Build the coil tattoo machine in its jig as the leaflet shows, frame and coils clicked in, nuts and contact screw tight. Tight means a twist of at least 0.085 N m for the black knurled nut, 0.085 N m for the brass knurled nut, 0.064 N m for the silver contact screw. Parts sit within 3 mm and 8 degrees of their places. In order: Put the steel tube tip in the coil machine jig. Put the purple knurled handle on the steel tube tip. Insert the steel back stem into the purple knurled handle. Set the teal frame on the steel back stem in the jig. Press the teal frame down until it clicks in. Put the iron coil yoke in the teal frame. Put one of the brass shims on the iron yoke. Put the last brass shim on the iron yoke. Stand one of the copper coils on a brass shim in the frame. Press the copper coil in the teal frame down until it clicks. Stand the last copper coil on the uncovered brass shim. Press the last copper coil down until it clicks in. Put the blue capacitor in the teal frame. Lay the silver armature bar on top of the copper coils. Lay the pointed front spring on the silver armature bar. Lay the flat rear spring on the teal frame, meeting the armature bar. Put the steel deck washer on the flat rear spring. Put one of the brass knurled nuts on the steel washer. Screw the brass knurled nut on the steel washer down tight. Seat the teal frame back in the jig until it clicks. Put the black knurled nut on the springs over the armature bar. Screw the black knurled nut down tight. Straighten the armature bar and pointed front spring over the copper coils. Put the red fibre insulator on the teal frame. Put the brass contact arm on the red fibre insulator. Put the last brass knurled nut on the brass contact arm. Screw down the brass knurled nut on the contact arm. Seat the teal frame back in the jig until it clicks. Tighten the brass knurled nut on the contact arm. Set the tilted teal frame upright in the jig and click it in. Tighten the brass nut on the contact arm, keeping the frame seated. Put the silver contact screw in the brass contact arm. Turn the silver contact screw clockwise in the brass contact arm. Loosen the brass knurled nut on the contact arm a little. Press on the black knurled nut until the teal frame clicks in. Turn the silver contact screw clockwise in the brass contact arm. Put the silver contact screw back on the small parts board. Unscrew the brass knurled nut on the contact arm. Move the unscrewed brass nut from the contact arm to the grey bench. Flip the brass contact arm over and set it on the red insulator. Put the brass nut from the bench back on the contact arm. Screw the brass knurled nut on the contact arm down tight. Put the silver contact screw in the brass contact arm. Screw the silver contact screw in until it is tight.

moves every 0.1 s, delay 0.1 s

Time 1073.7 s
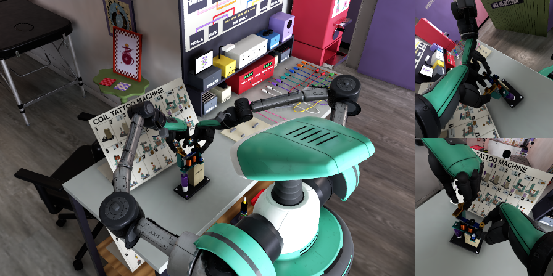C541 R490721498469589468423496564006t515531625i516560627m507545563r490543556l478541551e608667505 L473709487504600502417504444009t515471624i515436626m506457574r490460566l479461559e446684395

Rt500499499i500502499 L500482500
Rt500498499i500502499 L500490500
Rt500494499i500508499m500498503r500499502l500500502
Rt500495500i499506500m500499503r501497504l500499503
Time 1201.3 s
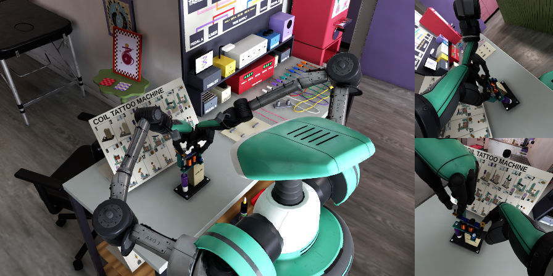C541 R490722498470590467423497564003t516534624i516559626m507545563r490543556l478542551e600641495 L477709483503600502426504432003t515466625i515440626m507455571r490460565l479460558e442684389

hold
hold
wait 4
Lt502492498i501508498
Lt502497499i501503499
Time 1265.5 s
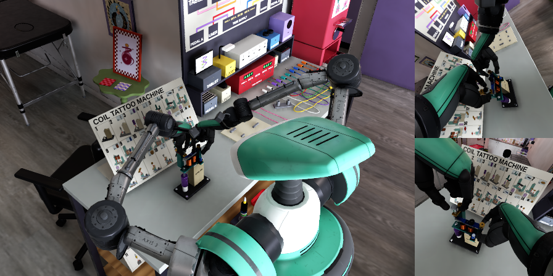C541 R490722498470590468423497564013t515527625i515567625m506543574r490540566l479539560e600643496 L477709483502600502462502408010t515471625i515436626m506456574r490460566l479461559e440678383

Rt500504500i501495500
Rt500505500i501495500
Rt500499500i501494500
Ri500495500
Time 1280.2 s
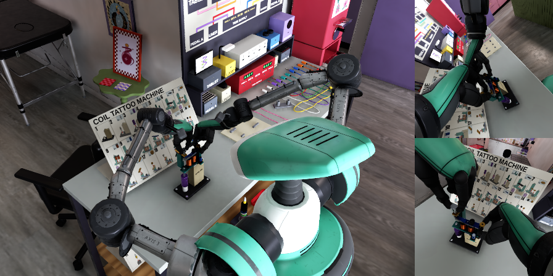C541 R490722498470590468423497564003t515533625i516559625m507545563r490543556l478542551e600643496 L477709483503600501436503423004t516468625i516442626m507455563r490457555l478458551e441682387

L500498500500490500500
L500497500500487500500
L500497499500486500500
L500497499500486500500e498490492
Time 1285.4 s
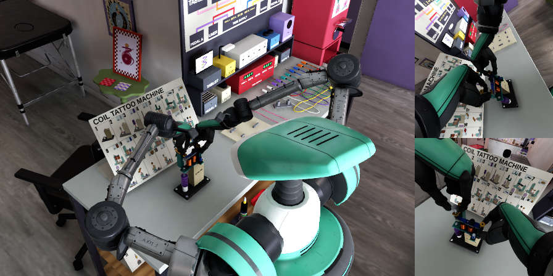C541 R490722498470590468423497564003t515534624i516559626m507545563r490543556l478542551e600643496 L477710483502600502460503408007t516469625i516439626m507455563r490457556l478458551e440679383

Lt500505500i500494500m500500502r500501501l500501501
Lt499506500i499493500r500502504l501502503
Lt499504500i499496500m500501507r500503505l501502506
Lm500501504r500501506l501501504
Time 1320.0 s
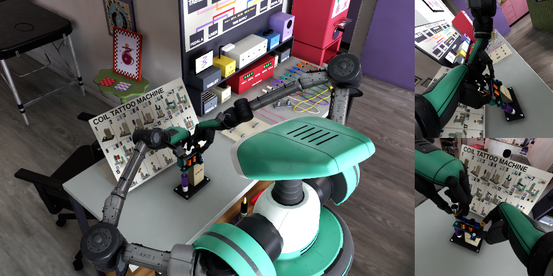C541 R490722497470590468423497564002t515535624i516559626m507545563r490543556l478542551e601643496 L478713483515597520446525420014t515473625i515434626m507456574r490460566l479461560e438691376

Rt504534483i507464480
R499499498
Ri507465481
hold
R500500498
hold
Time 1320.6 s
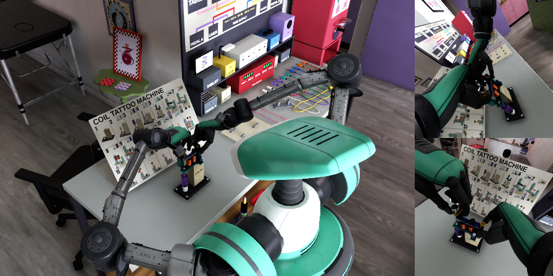C541 R490722497470590468423497564002t515535624i516560626m507545563r490543556l478542551e600642496 L478713483515597520446525420014t515473625i515434626m507456574r490460566l479461560e438691376

hold
hold
L501500500
L501500501
L501500501
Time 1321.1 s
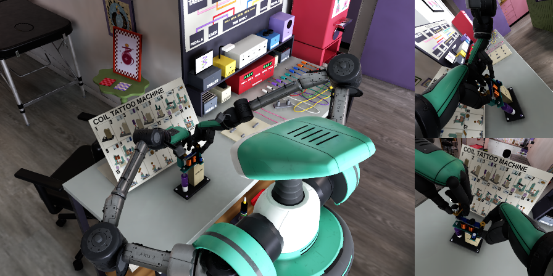C541 R490722497470590468423497564002t515536624i516560626m507545563r490543556l478542551e601643496 L478713484515597520446525420014t515473625i515434626m507456574r490460566l479461560e438691376

hold
L501499501
hold
L501500501
L501500501t501498499
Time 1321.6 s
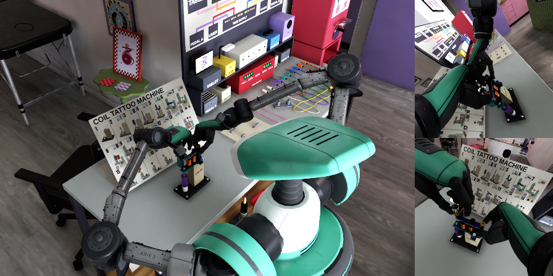C541 R490722497470590468423497564002t515536624i516560626m507545563r490543556l478542551e601643496 L479713484515597520446525420015t515475625i515434626m507456574r490460566l479461560e438691377

L502500501
L502500501
L502500501t500496499
L502500501t501495499
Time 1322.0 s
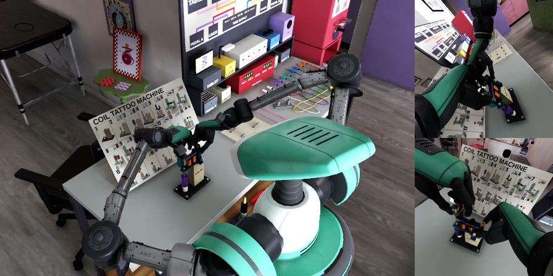C541 R490722497470590468423497564002t515536624i516560626m507545563r490543556l478542551e601643496 L479713485515597520446525420017t515477624i515434626m507456574r490460566l479461560e438691378

L502500501t501494499
L502500502
L503500502t501493499
Lt501492499
R500500500500500500500 L500500499t501490499
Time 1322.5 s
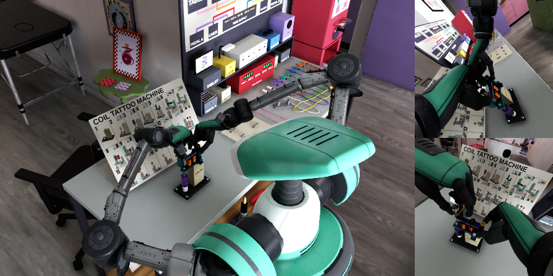C541 R490722497470590468423497564002t514536624i516560626m507545563r490543556l478542551e601643496 L479713485515597520446525420018t515478624i515434626m507456574r490460566l479461560e438691378

hold
Lt501489499
hold
hold
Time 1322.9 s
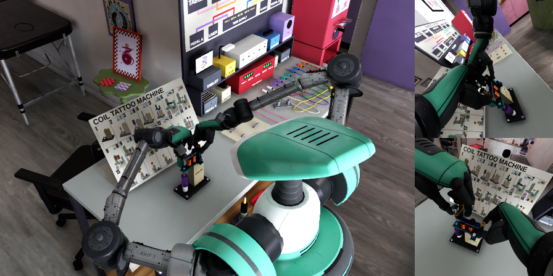C541 R490722497470590468423497564002t515535624i516560626m507545563r490543556l478542551e601643496 L479713484515597520446525420015t515475625i515434626m507456574r490460566l479461560e438691378

Lt501490498
hold
R500500499
R499500498
Lt501490497
R499500497
hold
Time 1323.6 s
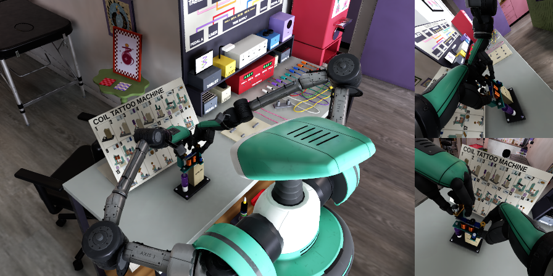C541 R490722497470590468423497564002t514535624i516560626m507545563r490543556l478542551e600642496 L479713485515597520446525420015t515475625i515434626m507456574r490460566l479461560e438691378

R499500497 L502499501t501489498
hold
Lt501488498
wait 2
R498500496
Lt502487497
R497500495
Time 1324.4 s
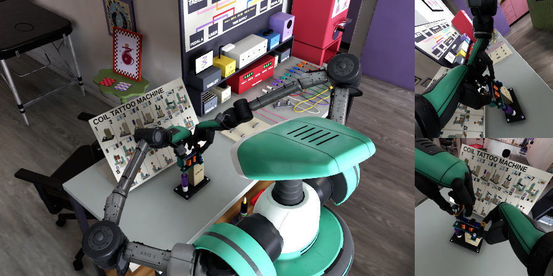C541 R490722497470590468424497564002t514536624i516560626m507545563r490543556l478542551e600642495 L479713485515597520446525420015t515475625i515434626m507456574r490460566l479461560e438691378

hold
R497500494t506533484
R496500494 Lt502486497
hold
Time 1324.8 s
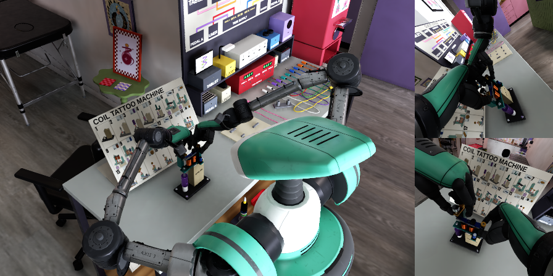C541 R490722497470590469424497565001t513536624i516560626m507545563r490543556l478542551e600642495 L479713485515597520446525420016t515475625i515434626m507456574r490460566l479461560e438691378

hold
Lt502485496
Rt508533484
hold
L502500501t502485496
L503500502
L503500503t502484496
hold
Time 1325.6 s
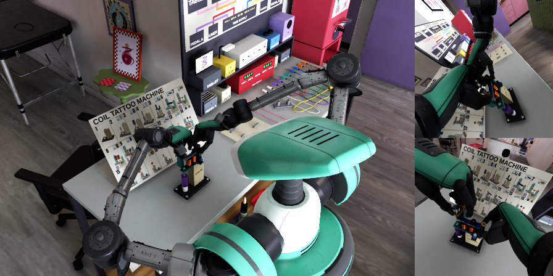C541 R490722497470590469424497565002t513536624i516560626m507545563r490543556l478542551e600642495 L479714485514597520446525420016t515476624i515434626m507456574r490460566l479461560e438691378

Rt507534483 L503500502t502483496
Lt502482496
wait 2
R497500495 L504500503t502481496
L504500504
hold
L504500503t502479495
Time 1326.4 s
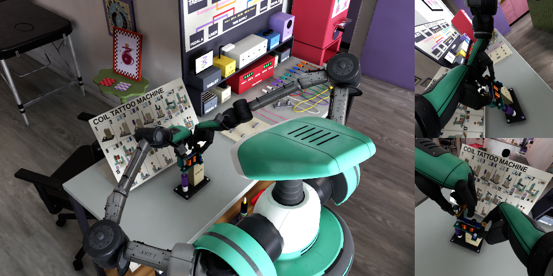C541 R490722497470590469424497565001t512536624i516560626m507545563r490543556l478542551e600642495 L479713485514597520446524420017t515477625i515434626m507456574r490460566l479461560e438691379

Lt503478495
Lt503477494
R497500495 Lt503476494
hold
R496500494 Lt503475494
Lt503475493
R496500493 Lt503474493
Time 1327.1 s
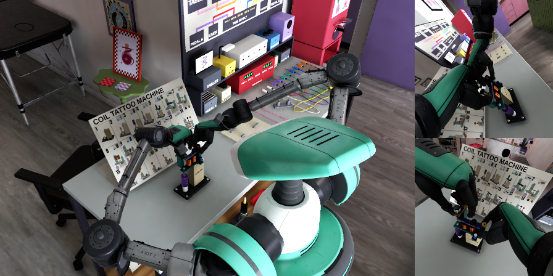C541 R490721496470590469424497565001t511536624i515560626m507545563r490543556l478542551e599642495 L479713485514597520446524420017t515477625i515434626m507456574r490460566l479461560e438691379

hold
Lt503473492
Lt504473492
Lt504472492
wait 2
L505500504
L505501505
hold
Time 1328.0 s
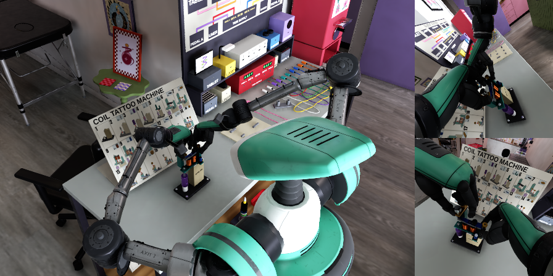C541 R490721496470590469424497565001t510536623i515560626m507545563r490543556l478542551e599642495 L479713485514597520446524420017t515476625i515434626m507456574r490460566l479461560e438691379

Lt503472492
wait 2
L504500503
R497501496 L503500502t503472491
R498501497 L503500501t503472491
R499501498 L502500500
L501499500
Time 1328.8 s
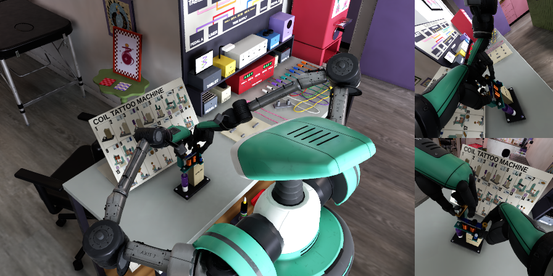C541 R490721496470590469424497565001t510536623i515560626m507545563r490543556l478542551e599642495 L479714485514597520446524420015t515474624i515434626m507456574r490460566l479461560e438691378

R499500499 L501499500t503475492
R500500499 L501498500t503477493
R500501500 L501498499t502479493
R501501500 L501497499t502481494
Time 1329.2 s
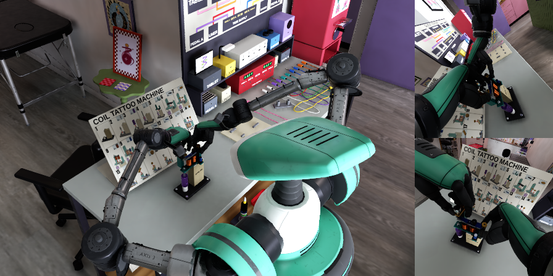C541 R490721496470590468423497564001t511536624i515560626m507545563r490543556l478542551e600642495 L478714484514597520446524420008t516468623i515434626m507456574r490460566l479461560e438691377

R501500501 L501497499t502484495
R501500501t507534483 L500497499t502486495
R502500502 L500498499t502489496
L500498498501500500500t502492497
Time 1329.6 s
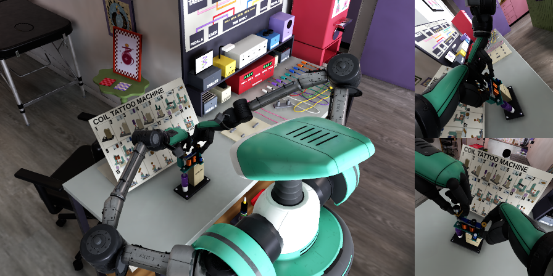C541 R490721497470590468423497564001t512536624i516560626m507545563r490543556l478542551e600642496 L477714483515597520446525420004t515464623i515434626m507456574r490460566l479461560e438692376

R502501503 L500499498t501497499
Lt500503501
Lt500507502
Lt500510503
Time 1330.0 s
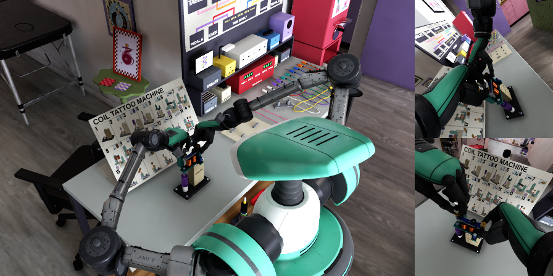C541 R490722497470590468423497564001t512536624i516560626m507545563r490543556l478542551e601643496 L477713482515597521446526420000t516458620i515433626m507456574r490460566l479461560e437692375

Lt499511503
Lt499510502
Rt505534483
hold
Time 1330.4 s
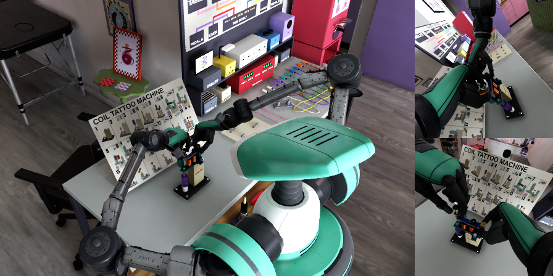C541 R490722497470590468423497564002t512536624i516560626m507545563r490543556l478542551e601643496 L477713482515597521446526420011t515471624i515433626m507456574r490460566l479461560e437692375

hold
L501500501
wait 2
Rt503530486i506468484
Rt502527488i505471486
Rt502525490i505473488
Rt501523491i504474489
Rt501522491i504475489
Rt501522492i504476490
Rt501521492i503477490
R501500500
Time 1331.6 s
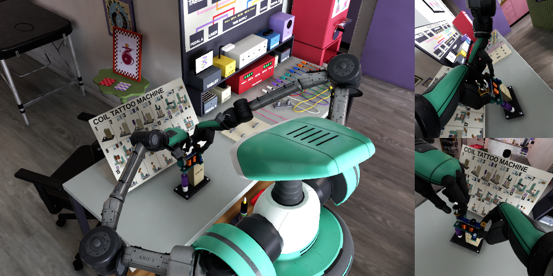C541 R490722497470590468423497564002t512535624i517560626m507545563r490543556l478542551e601643496 L477713482515597521446526420013t515473624i515433626m507456574r490460566l479461560e437692375

hold
R501500501
hold
R501500501t501519493i503479491
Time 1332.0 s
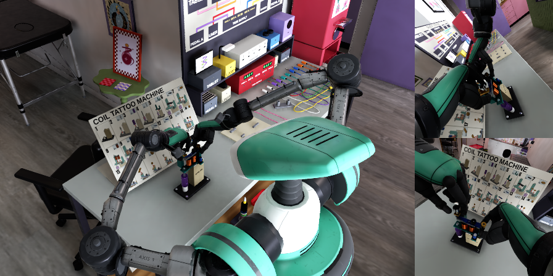C541 R490721497470590468423497564002t512535624i517561626m507545563r490543556l478542551e600642496 L477713482515597521446526420013t515473624i515433626m507456574r490460566l479461560e437692375

Rt500509497i501490497
Rt500499500i499500500
Rt500499500i500501500
Rt500498500i500501500
Rt500498500i500502500
Rt500496500i500503500
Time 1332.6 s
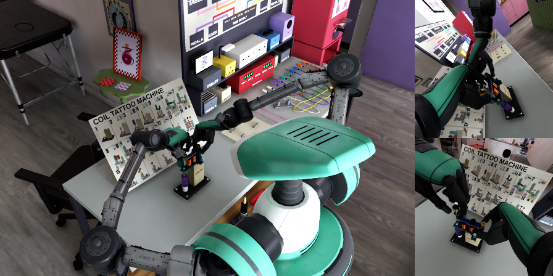C541 R490722497470590468423497564006t512533624i516563626m507545563r490543556l478542551e601643496 L477713482515597521446526420013t515473624i515433626m507456574r490460566l479461560e437692375

Rt501496500i499503499m500499505r500498503l501498502
Rt502497500i499501499m500499506r500498506l500499503
Rt502499500m500500506r500498506l500498505
Rt502500500m500500503r500500502l500499503
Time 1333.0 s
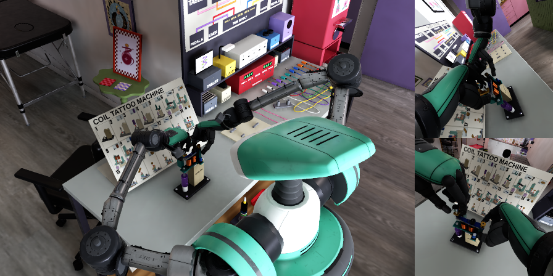C541 R490722497470590468423497564011t513529624i515565625m507544567r490541560l478541554e601643496 L477713482515597521446526420013t515473624i515433626m507456574r490460566l479461560e437692375

R501500501m500500502r500500502
Rm500500502r500500502l500500502
R501500502m500500502
Rm500500502r500500502
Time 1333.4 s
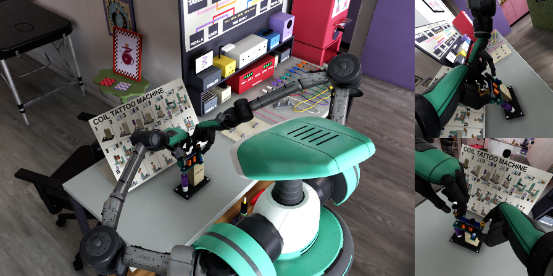C541 R490722497470590468423497564010t514529624i515565625m507544570r490541563l478540557e601643496 L477713482515597521446526420013t515473624i515433626m507456574r490460566l479461560e437692375

Rm499500502r500500502l501500502
Rm499500502
Rm500500502
Rt501503500i500496500m500500502
Rt500504500i500495500
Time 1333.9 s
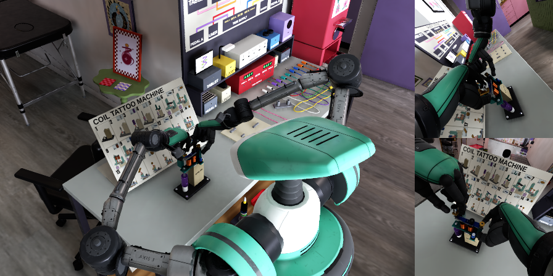C541 R491722498470590468423497564010t515529624i515565625m506543573r490541566l479540559e601643496 L477713482515597521446526420013t515473624i515433626m507456574r490460566l479461560e437692375

Rt500504500i500495500
Rt500503500i500495500
Rt500501500i500499500
Rt501505499i501493498m500500499
Rt501512496i502486495m500500497r500500497l500500498
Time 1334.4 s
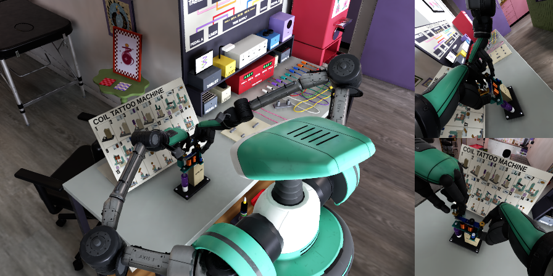C541 R491722498470590468423497564004t515533624i515560626m506544574r490541566l479540559e601643496 L477713482515597521446526420013t515473624i515433626m507456574r490460566l479461560e437692375

Rt502519493i504480492
Rm500500497r500500497l501500497
R501499499t502519493i503480492m500500497r500500497
Rm500500497l501501498
Rt501518494m500500497r500500497l500500498
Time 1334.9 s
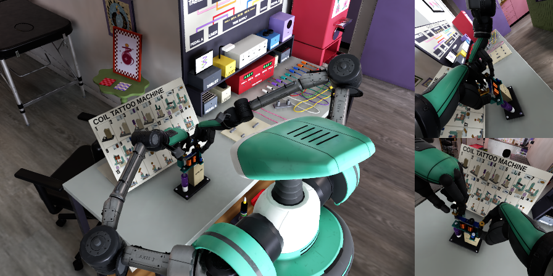C541 R491722498470590468423497564002t515534624i515560625m506544570r490541562l479540556e601643496 L477713482515597521446526420013t515473624i515433626m507456574r490460566l479461560e437692375

Rm500500497l500500498
Rm500500497r500501497l500500498
hold
Rm500500497r500501498l500501498
hold
Rm500501498r499501498 Lt500499500i500500499
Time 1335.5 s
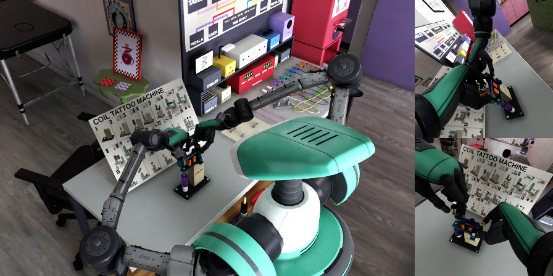C541 R491722498470590468423497564002t515534624i516560625m506544565r490541557l479541552e601643496 L477713482515597521446526420013t515473624i515433626m507456574r490460566l479461560e437692375

L500499500499500500500
Rm500501499r499501499l500501499 L501497500498500501500
L501496501497500502500
L501496501497500502500
L501497501497500502500
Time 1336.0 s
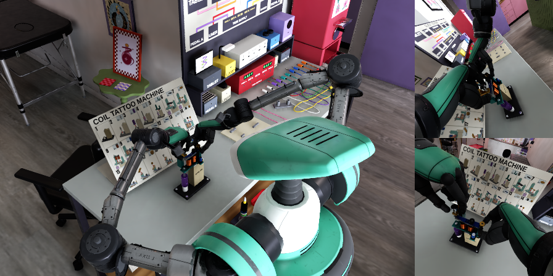C541 R491722498470590468423497564003t515534624i516560625m506545563r490542556l478542551e601643496 L477713482514597519445523419012t515472624i515434625m507456574r490460566l479461560e438691376

L501497500498500502500
L501496500498500502500
L501496500497500502500
L502497501497500502500
